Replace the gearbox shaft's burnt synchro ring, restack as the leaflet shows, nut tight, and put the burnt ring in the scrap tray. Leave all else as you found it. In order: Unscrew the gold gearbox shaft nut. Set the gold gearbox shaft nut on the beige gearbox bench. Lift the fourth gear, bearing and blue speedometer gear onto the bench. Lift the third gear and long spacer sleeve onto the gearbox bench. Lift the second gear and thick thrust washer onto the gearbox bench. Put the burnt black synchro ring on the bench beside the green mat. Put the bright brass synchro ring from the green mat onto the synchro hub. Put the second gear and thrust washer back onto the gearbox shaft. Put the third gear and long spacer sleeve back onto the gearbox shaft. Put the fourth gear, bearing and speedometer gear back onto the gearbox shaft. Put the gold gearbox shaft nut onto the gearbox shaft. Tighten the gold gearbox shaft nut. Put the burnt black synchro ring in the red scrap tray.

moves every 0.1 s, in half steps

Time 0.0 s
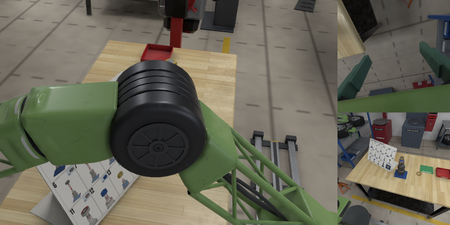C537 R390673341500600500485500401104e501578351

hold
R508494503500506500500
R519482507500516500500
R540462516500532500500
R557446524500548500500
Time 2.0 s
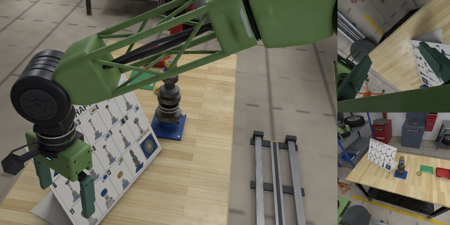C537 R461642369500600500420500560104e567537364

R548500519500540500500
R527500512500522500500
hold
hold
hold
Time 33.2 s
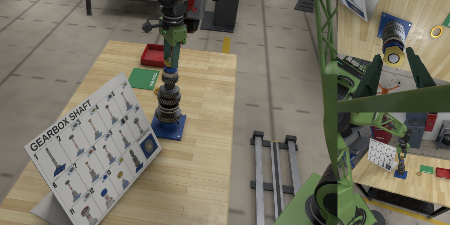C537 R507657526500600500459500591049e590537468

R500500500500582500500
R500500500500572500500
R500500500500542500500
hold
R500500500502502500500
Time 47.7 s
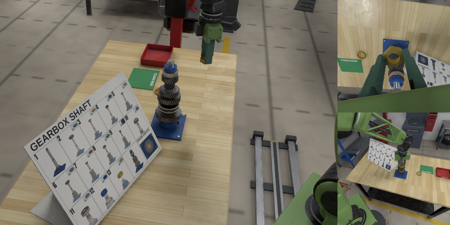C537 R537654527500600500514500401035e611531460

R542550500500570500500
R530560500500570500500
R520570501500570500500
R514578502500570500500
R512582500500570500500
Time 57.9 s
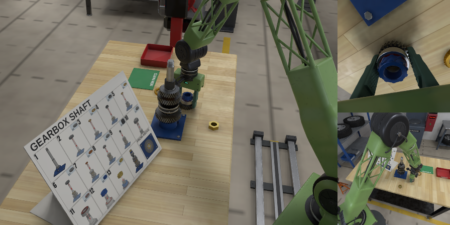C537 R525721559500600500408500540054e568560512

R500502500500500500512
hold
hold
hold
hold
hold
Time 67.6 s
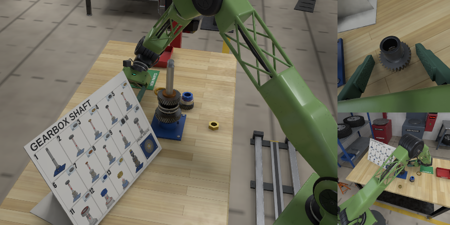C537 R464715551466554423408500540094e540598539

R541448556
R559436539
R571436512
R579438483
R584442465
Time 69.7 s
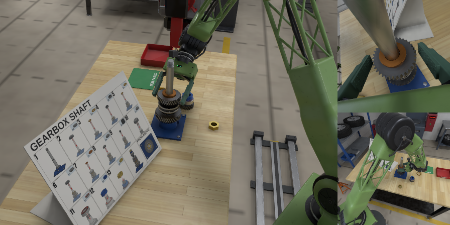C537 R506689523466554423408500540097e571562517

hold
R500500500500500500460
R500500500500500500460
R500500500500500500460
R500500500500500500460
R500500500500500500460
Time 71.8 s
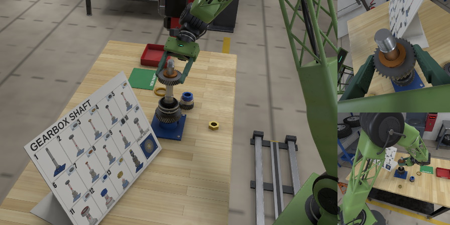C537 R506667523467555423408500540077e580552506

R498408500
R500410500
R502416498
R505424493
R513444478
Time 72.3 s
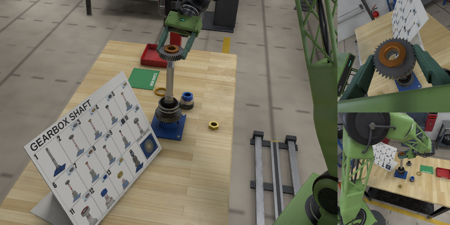C537 R506646523467555423408500540077e588545496

R526466461
R539484439
R550494420
R555498411
R555500413
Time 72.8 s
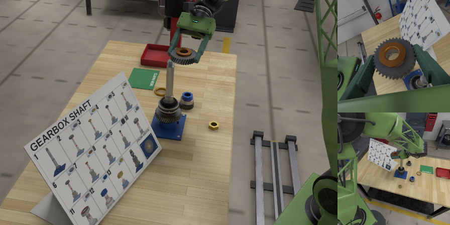C537 R517640505466555423408500540077e598538481

R552514418
R547532426
R536558444
R523578463
R510594483
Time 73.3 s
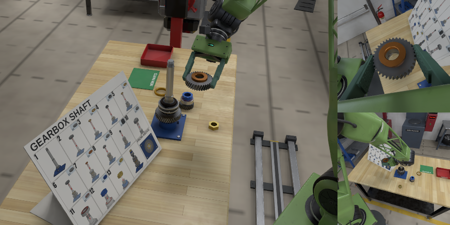C537 R527650488466555423408500540077e602536475

R505600495
R502602500
R502602500
R502602502
R502604502
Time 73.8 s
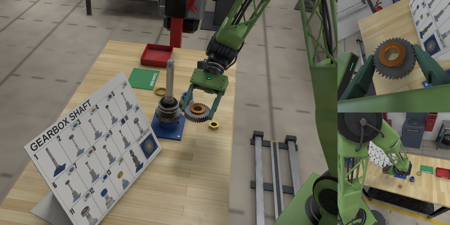C537 R528681487466554423408500540077e586545493

R500602502
R500600500
R502598500
R502592502
R502572500
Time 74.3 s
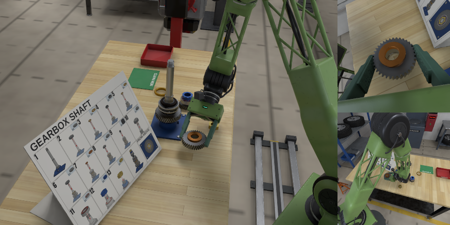C537 R528709487466554423408500540077e568562514

R502550500
R500532500
R500518502
R500506500
hold
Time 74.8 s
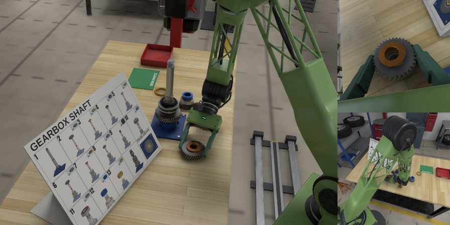C537 R528717487466554423408500540077e562569521

hold
R500498500
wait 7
R500500500500500500513
hold
hold
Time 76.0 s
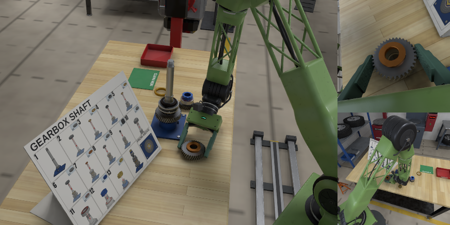C537 R528717487466555423408500540090e562569521

hold
hold
hold
R506490513500500500504
R514480530
R525464552
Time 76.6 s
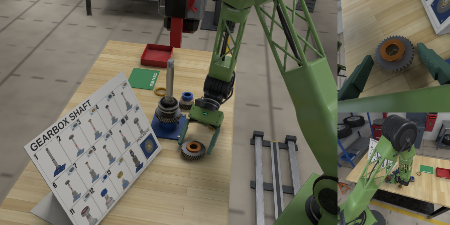C537 R530714491466555423408500540094e565567521

R529452569
R533444579
R531440581
R515434579
R496428574502500498500
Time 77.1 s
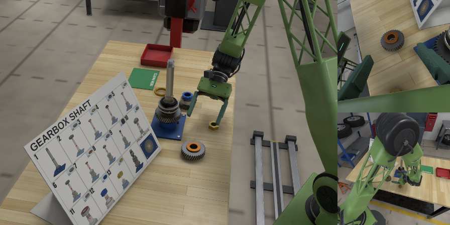C537 R537700510466555423408500540094e582559520

R472428567505500497500
R453428558506500497500
R438438556508500497500
R427448556508500497500
R425468556506500497500
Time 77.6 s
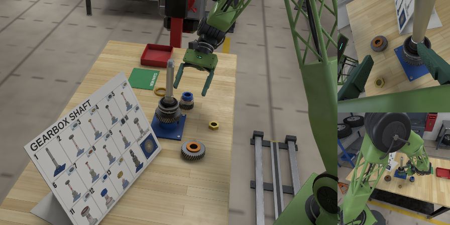C537 R522681528469561427408501540094e584554513

R428488551506500499500
R438508524506502499500
R452524493
R463542464
R470552451
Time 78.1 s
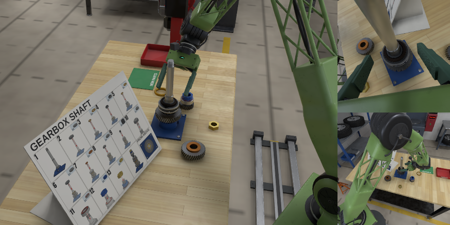C537 R508687529469564429408500540094e575558514

R478542453
R489528466502500500500
R494516483
hold
hold
hold
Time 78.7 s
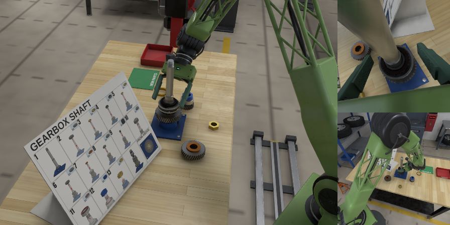C537 R506692522469564430408500540094e571560513

R500500500500500500460
R500500500500500500460
R500500500500500500460
R500500500500500500460
R500500500500500500460
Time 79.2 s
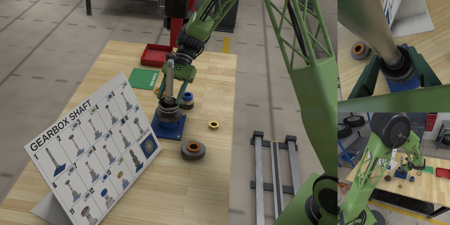C537 R506692522469564430408500540054e571560513

R500500500500500500460
R500500500500500500490
R500500500500500500490
R500500500500500500490
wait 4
R500484500
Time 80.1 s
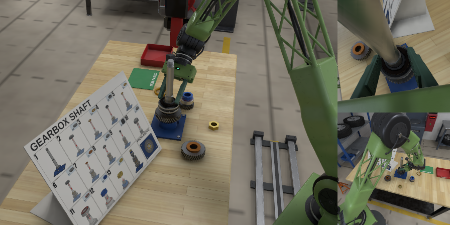C537 R506692522469564430408500540053e571560513

R500464500
R502436500
R500416500
R500398500
R500390500
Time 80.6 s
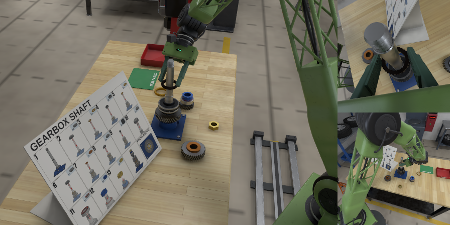C537 R506671523469565430408500540053e578552504

R500386500
R500388500
R498392502
R493400505
R479426521498498500500
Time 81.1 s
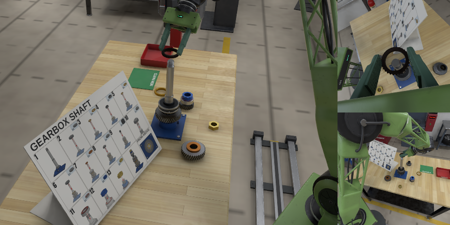C537 R505643523469565430408500540053e589544492

R464454541498494500500
R442482565498492502500
R431494577498492502500
R426502582500492500500
R426506582500492500500
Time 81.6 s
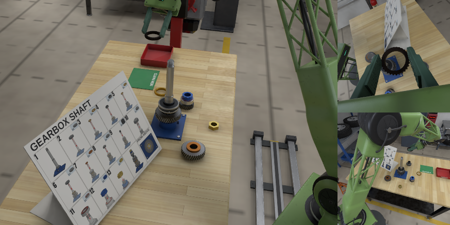C537 R491638540475565428406500534053e577553505

R426510581500492502500
R428524583500492502500
R435546574500494500500
R443568563500496500500
R457588546498496502500
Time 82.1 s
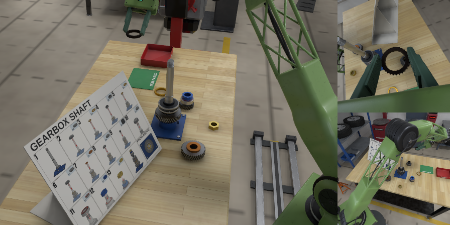C537 R472649561480564426404500527053e559572524

R469602532
R481608522500498500500
R486610516
R486612516502498500500
R486610516
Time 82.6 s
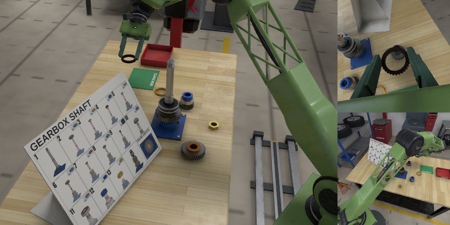C537 R467679567481564426403500525053e549587535

R486610516
R488610516500498500500
R488608514
R488604512
R493592507
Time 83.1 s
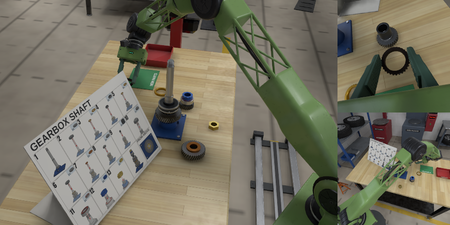C537 R464708571482564425403500524053e540604544

R497580504
R500554500
R500534500
R500514500
hold
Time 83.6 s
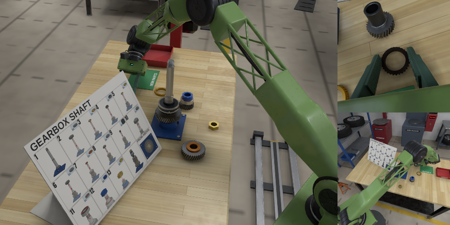C537 R463718571482564425403500524053e537611548

hold
R500500500500500500513
hold
hold
hold
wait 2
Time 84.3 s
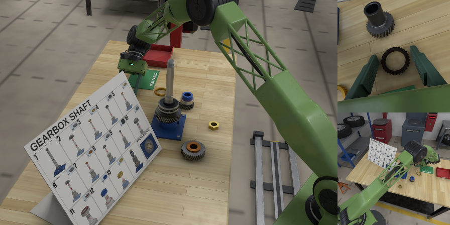C537 R463718571482564425403500524066e537611548

R500482500
R502464500
R510448503
R523446507
R550460515
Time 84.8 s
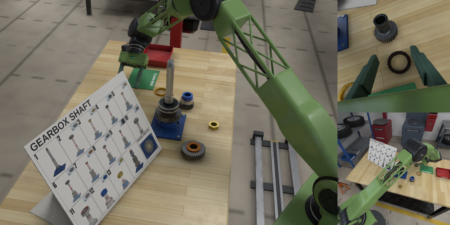C537 R466709572482564425403500524066e541605546

R576482523
R593496529
R599500530
R601500530
R595500529
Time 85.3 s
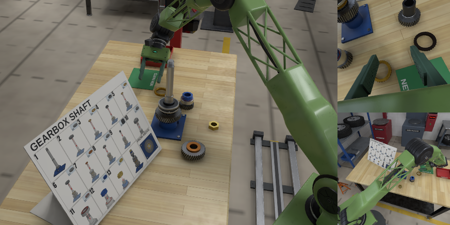C537 R490707579481564425403500524066e555597550

R572500522
R548500515
R523500507
hold
hold
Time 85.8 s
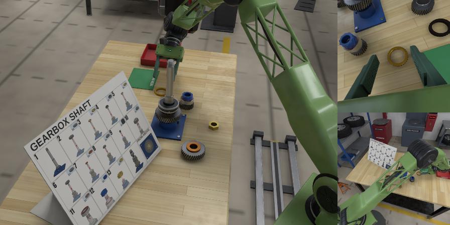C537 R501707582481564425403500524066e562595553

hold
R497510494500500500503
R494524485
R493540479
R491548477
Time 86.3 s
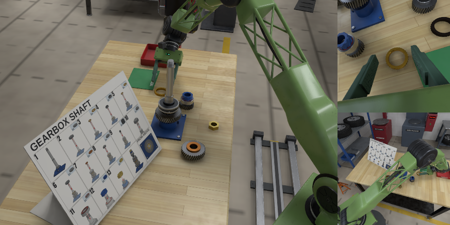C537 R500711580482564425403500524069e560597553

R493544481
R496530487
R501514494
R500506498
hold
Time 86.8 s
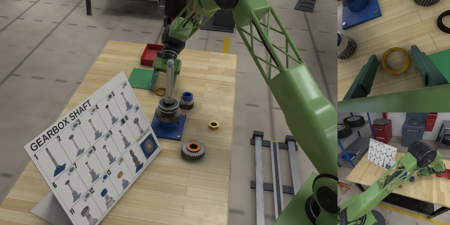C537 R499718577481564425403500524069e558599554

hold
R500498500500500500460
R500500500500500500460
R500500500500500500460
R500500500500500500460
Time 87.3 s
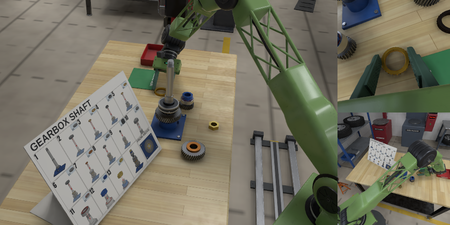C537 R499718577482564425403500524054e558599554

R500500500500500500490
R500500500500500500490
R500500500500500500490
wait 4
R500482500
R500460500
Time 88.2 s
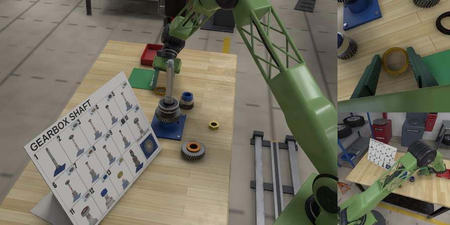C537 R499717577482564425403500524053e558599553

R501430496
R501410492
R502396484
R503392480500502500500
R503392476
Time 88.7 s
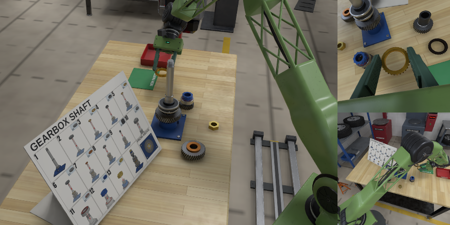C537 R499691573481564426403500525053e564585543

R504392474500502500500
R502394474
R503394476498502500500
R503394476
R504394474500502500500
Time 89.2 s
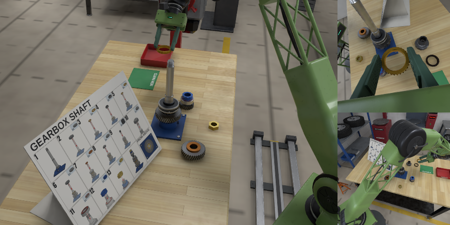C537 R500662566480564426404500526053e571570530

R502396468500504500500
R505400462
R508412447498506500500
R510426429500508500500
R513448409500508500500
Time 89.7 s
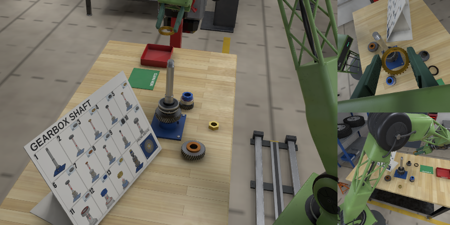C537 R502638552476565428405500532053e580556513

R512472399500508500500
R512490397498508500500
R514498399500510500500
R510516413500508500500
R509534433500506500500
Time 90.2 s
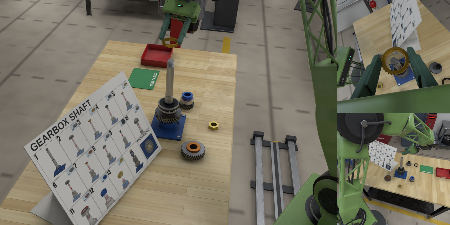C537 R505637527470564429408500539053e589544493

R505566464
R502590484
R500606498
R500608500
R500608502
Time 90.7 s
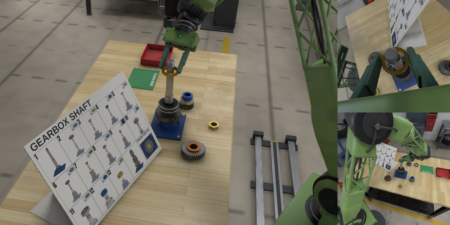C537 R506664522470564429408500540053e583548498

R500608502
R500600500
R502586500
R500566500
R500546502
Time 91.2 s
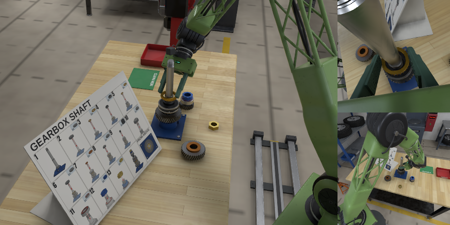C537 R506687522470564430408500540053e573557510

R500524500
hold
hold
hold
hold
R500504500
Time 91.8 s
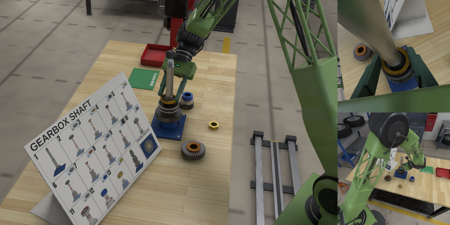C537 R506689522470564430408500540053e572558512

R500508500
R500510500
R502510500
R500512500
R500512500
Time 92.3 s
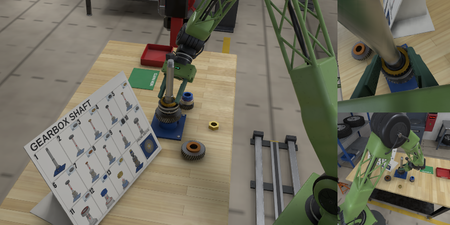C537 R506692522470564430408500540053e571559513

R500510500
R502510500
hold
R500500500
hold
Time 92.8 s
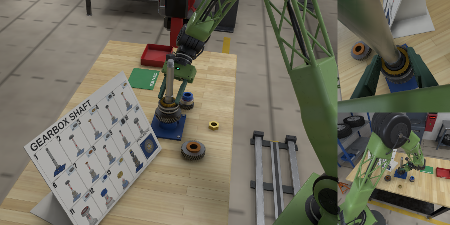C537 R506692522469564430408500540053e571560514

hold
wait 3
R500500500500500500511
hold
hold
hold
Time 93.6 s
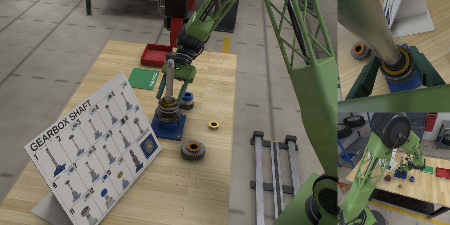C537 R506692522470564430408500540064e571560513

hold
hold
R507490511500500500532
R513478524
R520460543
R525450552
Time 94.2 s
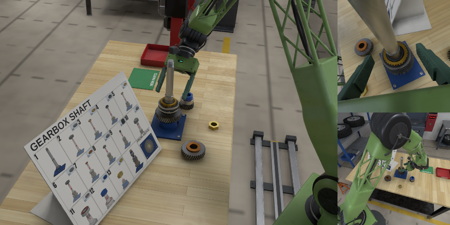C537 R509686529470564430408500540096e574558514

R539454538498500502500
R549470513496500501500
R561492480494500501500
R571510455492500503500
R573530444491500505500
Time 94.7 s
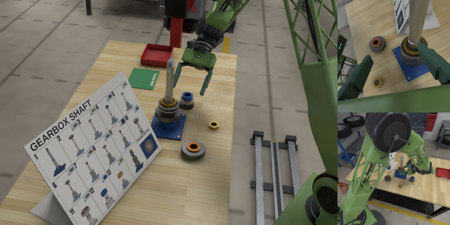C537 R525683526468560427408500540096e584554513

R568548445492500503500
R560562446494500503500
R550570446494500501500
R529570439496498501500
R511564437496498499500
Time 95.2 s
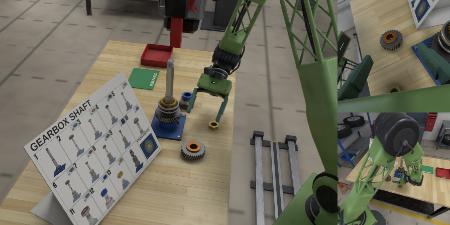C537 R537700511466555423408500540096e584558520

R499546447
R493528465500500500500
R493512481
R497504495
hold
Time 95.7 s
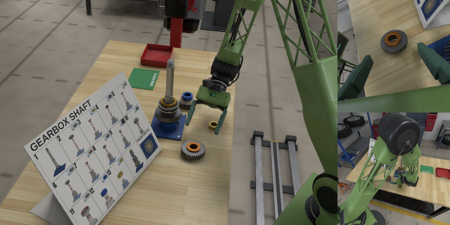C537 R536705504466554423408500540096e578561522

hold
R494508487
R488520472
R480534453
R478540442
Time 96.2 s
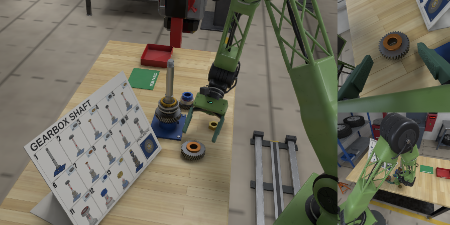C537 R533709498466554423408500540096e573563522

R475538446
R482530457
R486522468
R489518474
R494510487
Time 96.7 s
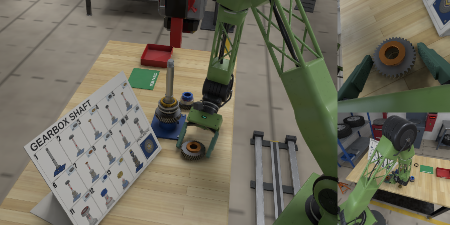C537 R528717487466554423408500540096e563568521

R499504496
hold
hold
R500500500500500500460
R500500500500500500460
R500500500500500500460
